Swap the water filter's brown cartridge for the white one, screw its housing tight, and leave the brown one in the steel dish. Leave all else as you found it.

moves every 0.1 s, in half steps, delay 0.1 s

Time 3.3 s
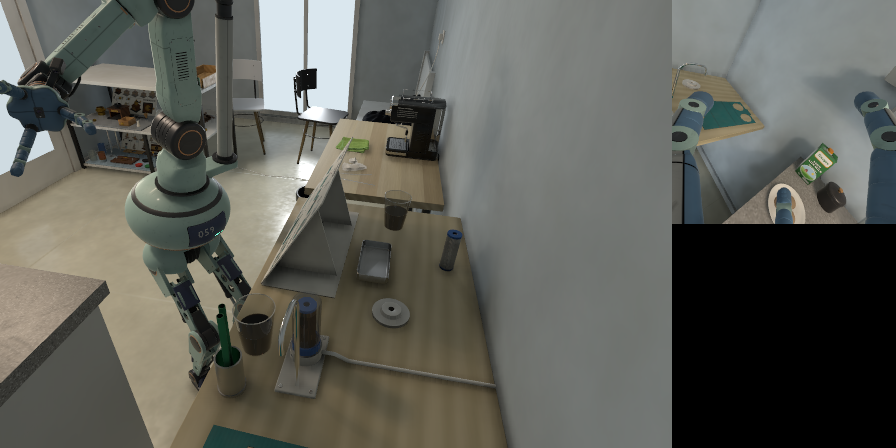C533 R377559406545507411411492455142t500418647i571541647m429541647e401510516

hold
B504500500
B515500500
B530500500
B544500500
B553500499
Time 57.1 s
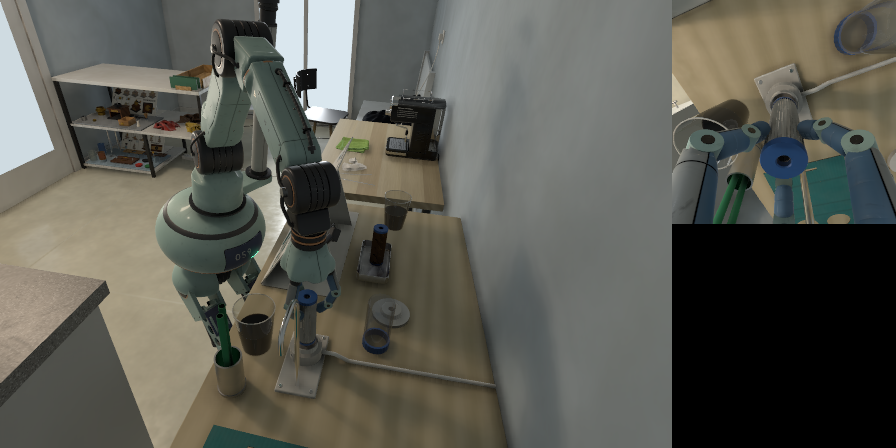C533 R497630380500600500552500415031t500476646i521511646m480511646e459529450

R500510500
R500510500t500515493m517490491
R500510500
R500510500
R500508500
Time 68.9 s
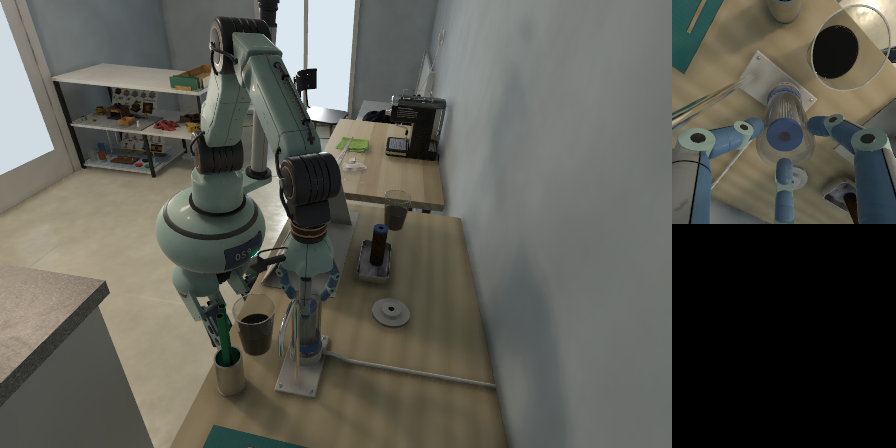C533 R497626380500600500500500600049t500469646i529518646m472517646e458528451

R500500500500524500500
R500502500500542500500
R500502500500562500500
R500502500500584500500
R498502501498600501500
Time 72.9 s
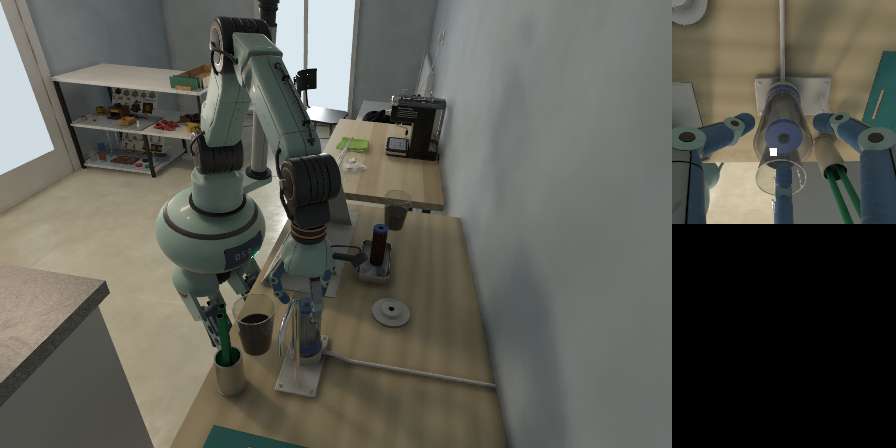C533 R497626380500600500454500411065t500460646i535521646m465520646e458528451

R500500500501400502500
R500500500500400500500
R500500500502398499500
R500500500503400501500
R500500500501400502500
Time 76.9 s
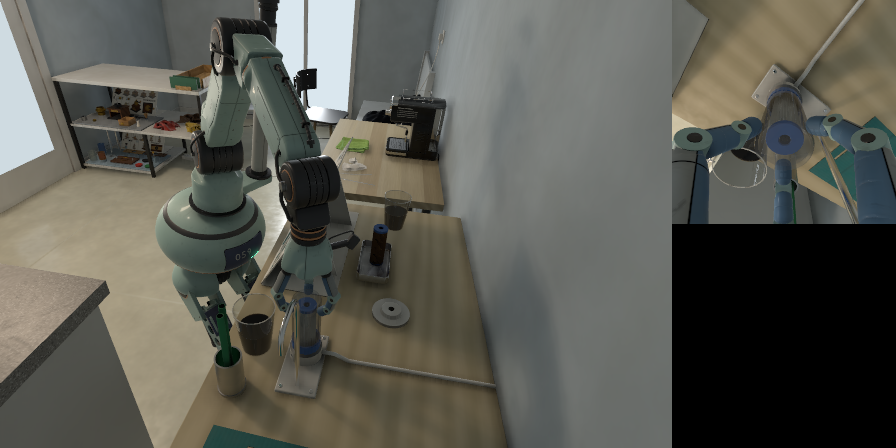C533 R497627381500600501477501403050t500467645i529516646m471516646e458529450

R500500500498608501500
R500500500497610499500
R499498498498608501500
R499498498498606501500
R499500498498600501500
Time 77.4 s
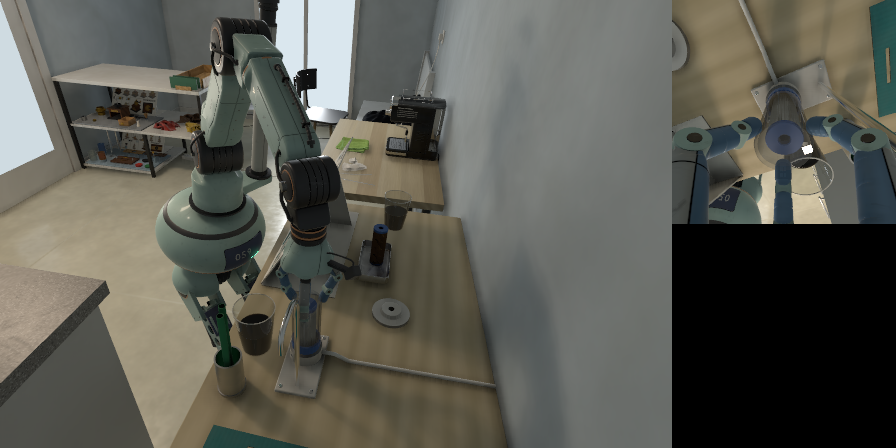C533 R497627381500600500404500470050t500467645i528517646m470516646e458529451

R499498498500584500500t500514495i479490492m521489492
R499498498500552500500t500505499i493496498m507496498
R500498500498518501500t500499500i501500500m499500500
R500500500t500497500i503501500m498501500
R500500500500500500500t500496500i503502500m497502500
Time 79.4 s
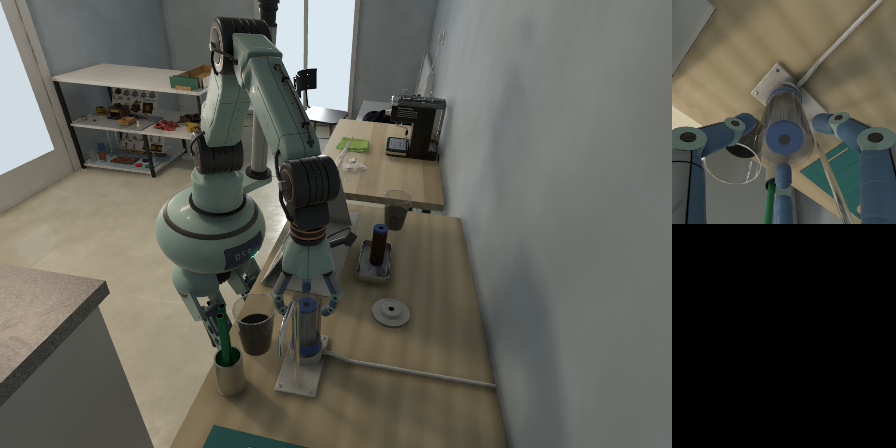C533 R497627381500600500528500404064t500460646i534520646m465520646e458528451

R502500499501398502500
R502500499502400499500
R500500500502402499500
R498500501500398500500
R500500500500400500500
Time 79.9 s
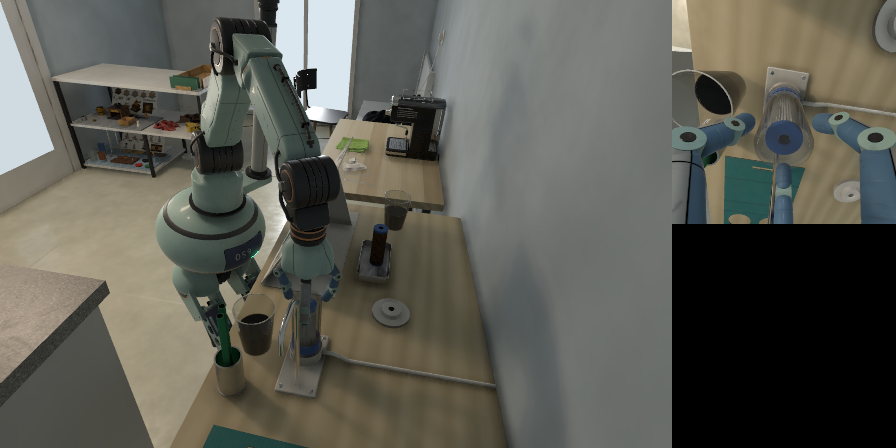C533 R497627380500600500595500468064t500460646i534520646m465520646e458528451

R500500500501398502500
R500500500501400502500
R500500500500400500500
R500500500500400500500
R500500500501398502500
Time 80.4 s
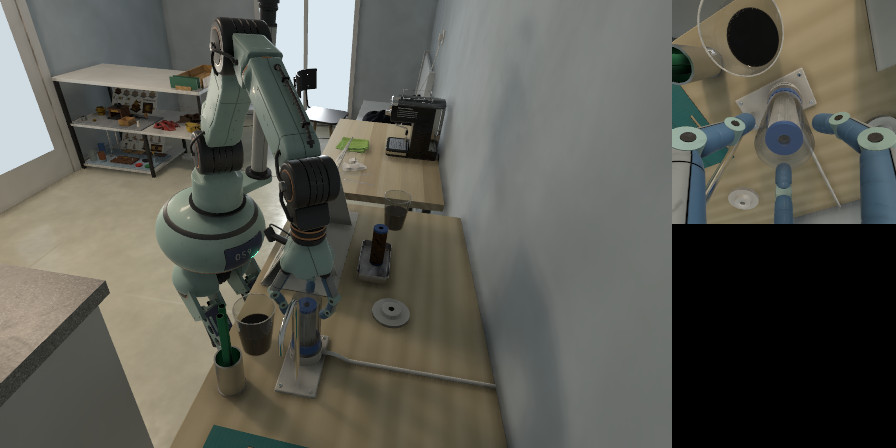C533 R497627380500600500581500559064t500460646i534520646m465520646e458528451

R500500500501398502500
R500500500502400499500t500505500i496498500m504498500
R500500500502406499500
R500500500500422500500t500505500i496498500m504498500
R500500500500454500500t500505500i497498500m504498500
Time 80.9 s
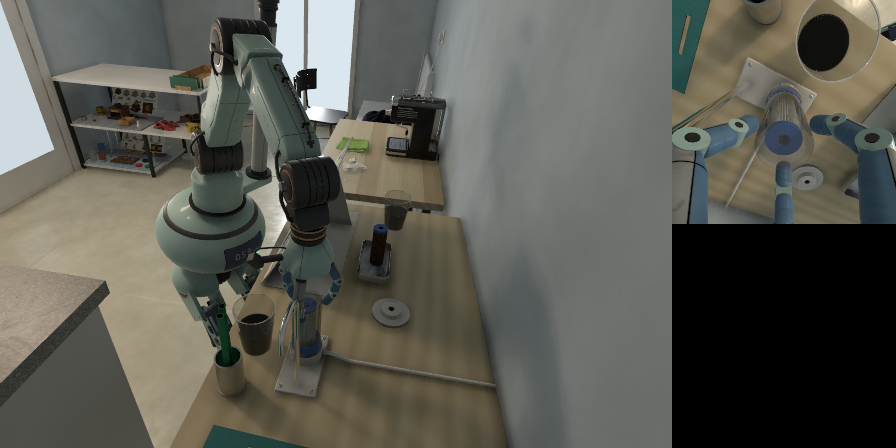C533 R497627380500600500505500600056t500465646i531518646m468518646e458529450

Rt500502500
Rt500513496i485490495m516491495
R500500500500508500500t500522491i473483487m528484487
R500500500498538501500t500524490i472483485m530483485
R500500500498572501500t500521492i475486488m526485487
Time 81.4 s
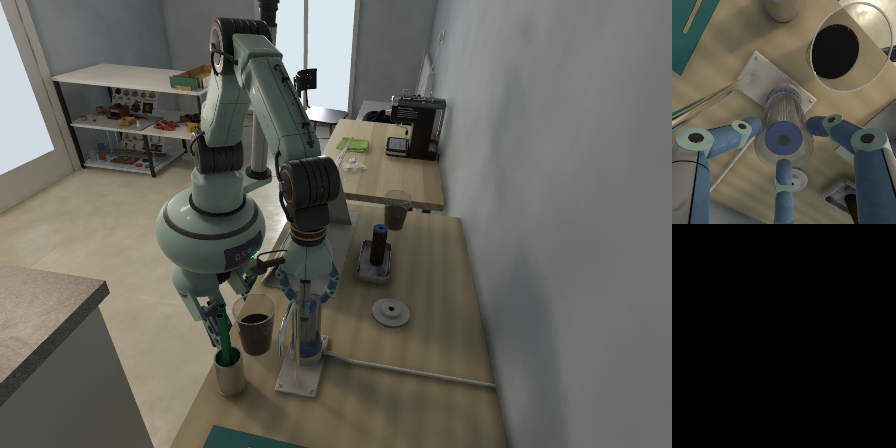C533 R497627380500600500511500599050t500467646i529516646m471517646e458529450

R500500500500594500500t500518493i477487489m523485489
R500500500499606498500t500517494i478488491m522486491
R500500500497610499500i478489491m521486491
R500500500498608501500t500516494i479489491m520486491
R500500500500610500500
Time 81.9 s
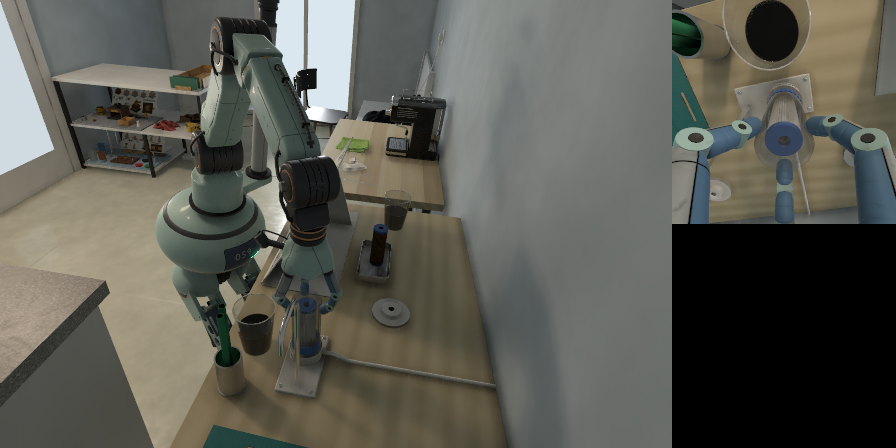C533 R497627381500600500588500547050t500467646i529516646m471517646e458529451

R500500500499608498500i480489492
R500500500499608498500
R499500498500612500500t500517494i479489491
R499500498498610501500
R500500500498608501500
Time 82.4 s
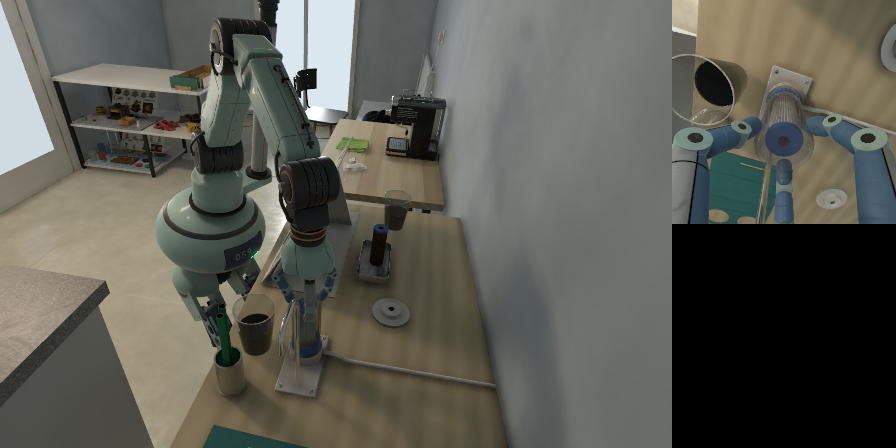C533 R497627381500600500585500447050t500467646i529516646m471517646e458529450

R500500500500608500500
R499500498500610500500
R499500498498608501500
R500500500498606501500
R500500500497608499500
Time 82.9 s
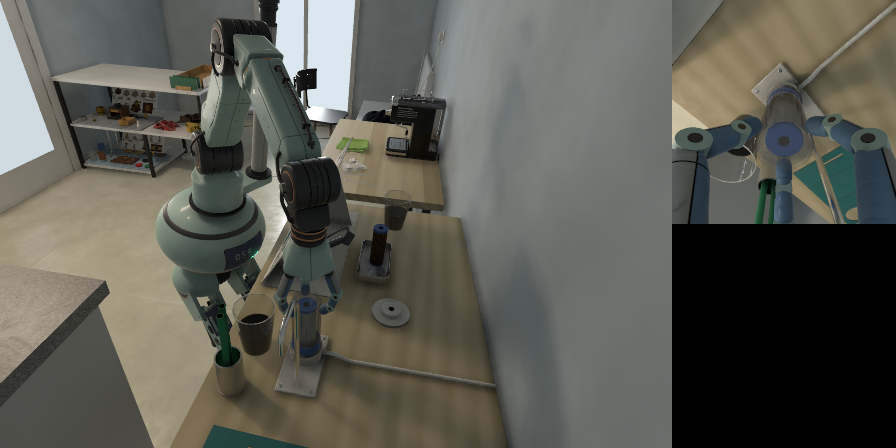C533 R497628381500600500498500400050t500467646i528516646m471517646e458529450

R497500499497610499500i478490491m521485490
R498500501500608500500
R500500500500608500500
R500500500498608501500
R498500501498608501500
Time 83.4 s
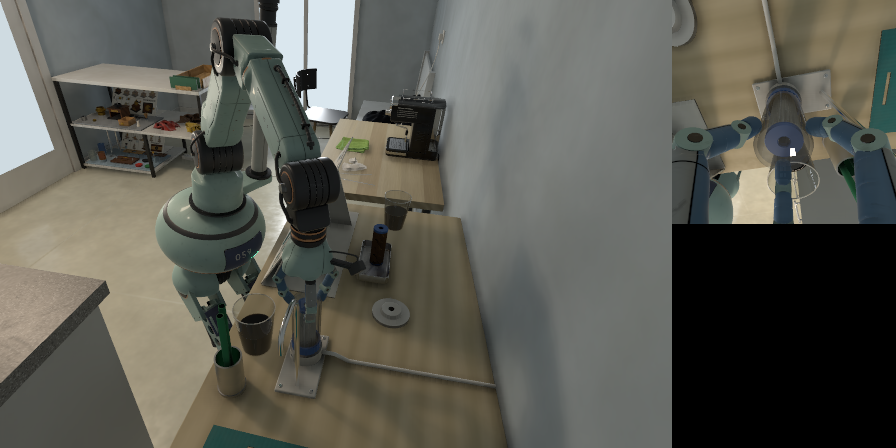C533 R497628380500600500413500451050t500467646i528517646m470516646e458529450

R498500501500600500500
R500500500500584500500t500514496i483491494m517489493
R500500500498554501500t500505499i494497499m506496499
Rt500499500i501501500m499500500
R500500500500504500500t500497500i503502500m498501500
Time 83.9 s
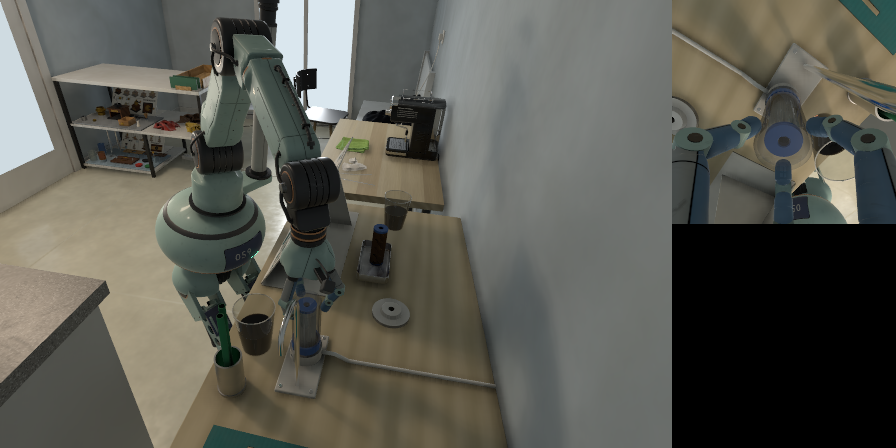C533 R497628380500600499401500511053t500465646i529517646m469517647e458529450

R500500500t500496500i504502500m496502500
hold
Ri502501500
R500500500500494500500t500498500i502501500m499501500
R500500500500466500500m499501500
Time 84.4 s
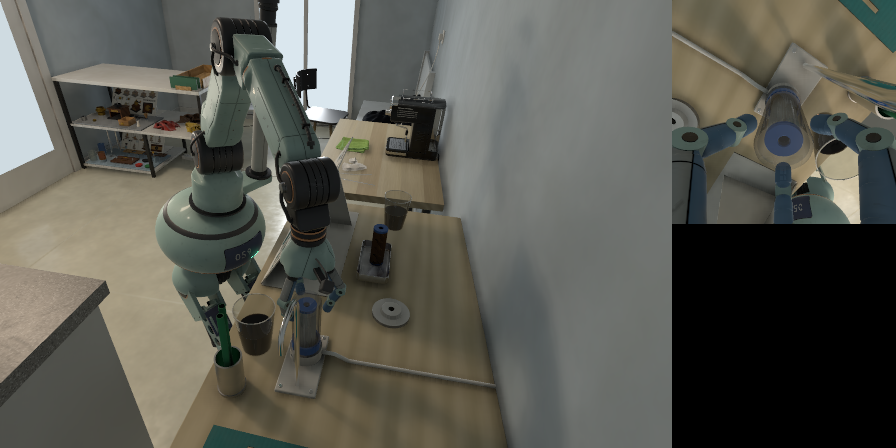C533 R497628380500600500400500510061t500461646i533519646m466519646e458529450

R500500500501434502500i502501500
R501500502501414502500
R500500500502404499500m500501500
R500500500502402499500
R500500500500400500500
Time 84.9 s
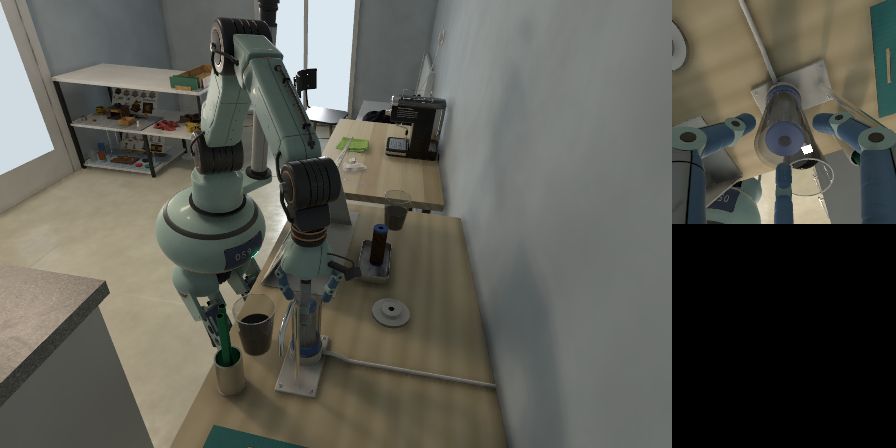C533 R497628381500600500423500436064t500460646i535520646m466520646e458529450

R500500500500398500500
R500500500501400502500
R500500500501398502500
R500500500502398499500
R500500500502400499500
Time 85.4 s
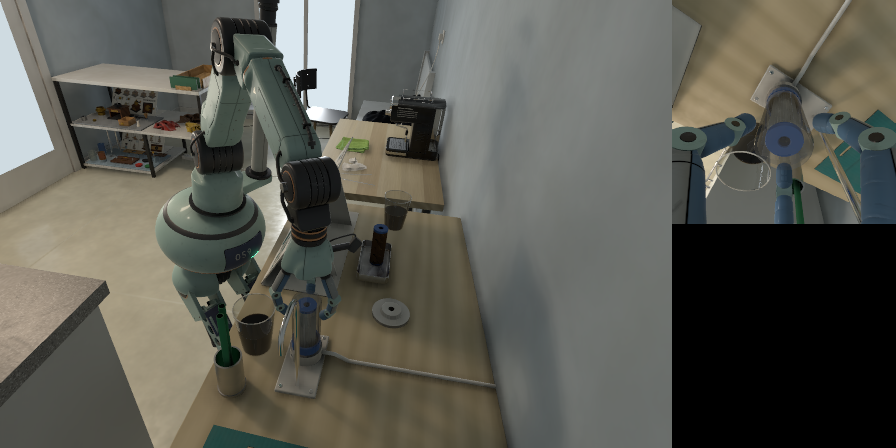C533 R497628381500600500509500400064t500460646i535520646m466520646e458529451

R500500500501398502500
R500500500501398502500
R500500500502398499500
R500500500502400499500
R500500500501400502500
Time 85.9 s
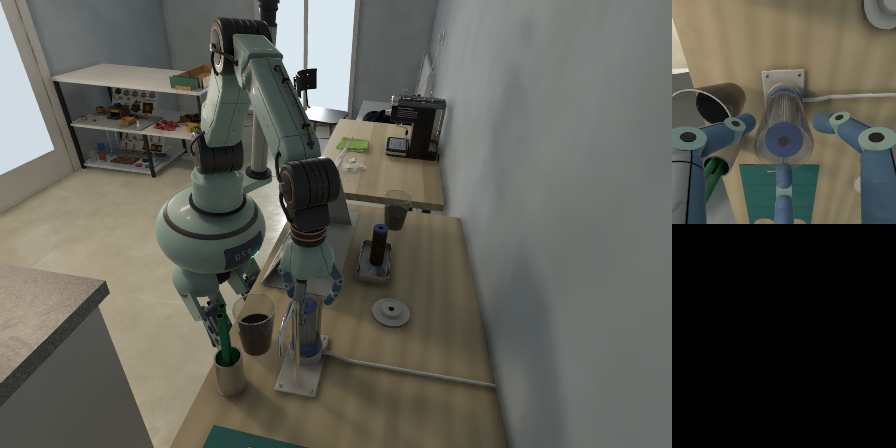C533 R497628381501600500587500450064t500460646i535520646m466520646e458529450

R500500500501398502500
R500500500500400500500
R500500500500400500500
R500500500500398500500
R500500500501400502500
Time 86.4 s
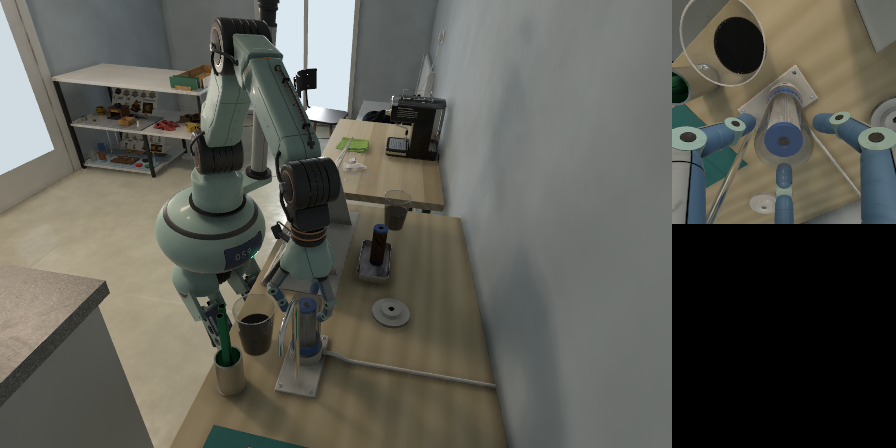C533 R497628381500600500590500543064t500460646i535520646m466520646e458529450

R500500500501400502500
R500500500502400499500
R500500500502400499500
R500500500500408500500
R500500500500422500500t500505500i496497500m505497500
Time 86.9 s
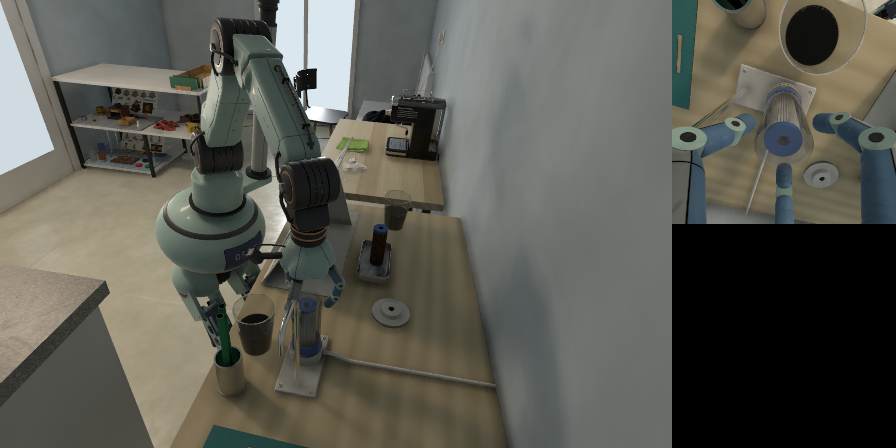C533 R497628381500600500520500598064t500460646i535520646m466520646e458529450

R500500500500454500500t500502500i497498500m503498500
Rt500512497i484491496m516491495
Rt500523492i471484488m529483487
Rt500501500i499499500m502499500
Rt500512497i484491495m516491495
Rt500523491i471483485m529483485
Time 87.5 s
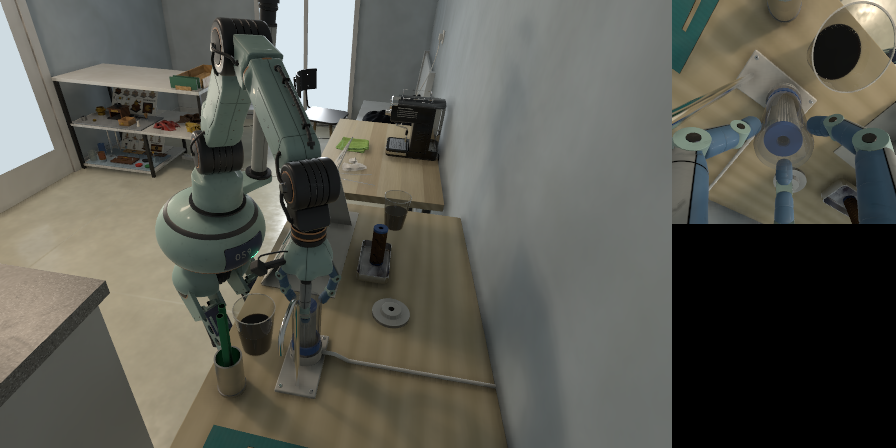C533 R497628381500600500499500600052t500466646i530517646m471517646e458529450

R500500500500506500500t500530487i464479478m536479478
R500500500500534500500
R500500500500566500500
R500500500500588500500
R498500501498598501500
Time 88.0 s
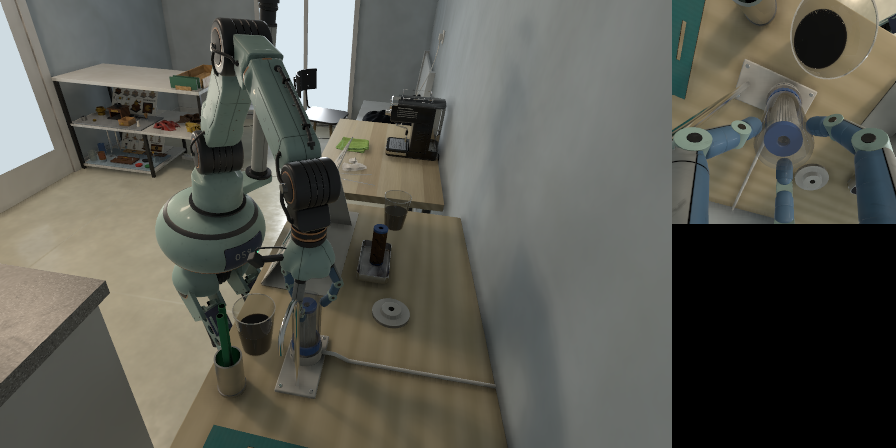C533 R497628381500600500542500591049t500467645i529517645m472516646e458529450

R498500501498600501500
R500500500500600500500
R500500500499602498500
R498500501499602498500
R498500501500602500500
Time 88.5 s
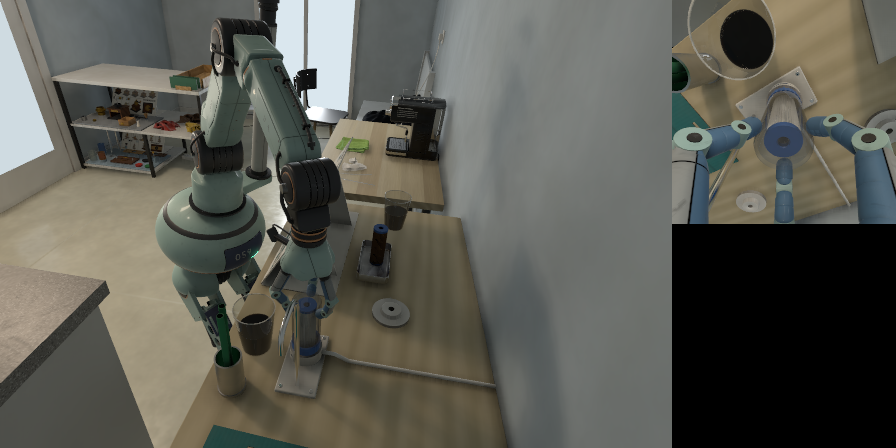C533 R497628381500600500598500518049t500467645i528517645m472516646e458529450

R500500500500604500500
R500500500498602501500
R500500500498602501500
R500500500499602498500
R500500500499602498500
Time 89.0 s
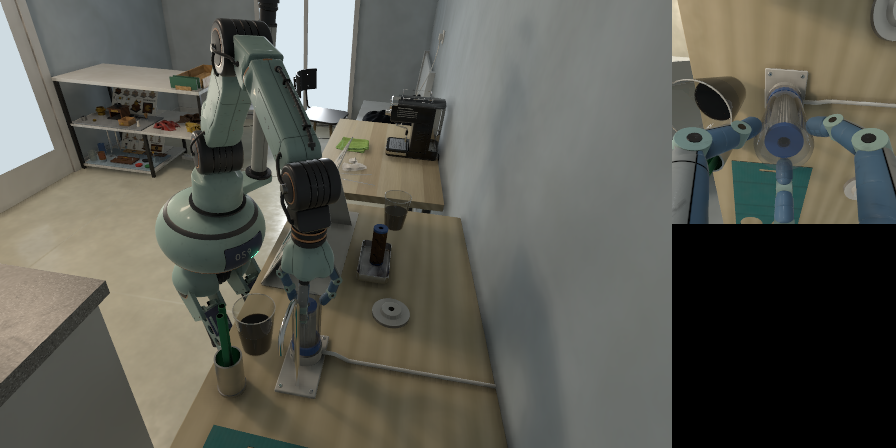C533 R497628380500600500570500428049t500467645i529517645m472516646e458529450

R500500500498600501500
R501500502498602501500
R500500500497602499500
R500500500499602498500
R500500500500600500500
